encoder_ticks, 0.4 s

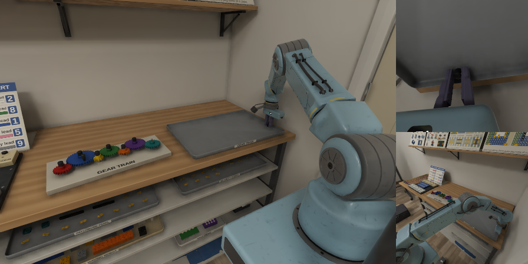R joints 25 65 -16 64 2 62 28, 615 -362 20, 1 0 -100, 100 2 1, 15. Torso joints 523. Camera -67 413 455, 79 -42 -45, -47 -88 1
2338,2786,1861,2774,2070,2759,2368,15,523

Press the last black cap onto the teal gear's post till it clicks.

2331,2746,1853,2783,2053,2796,2360,0,524
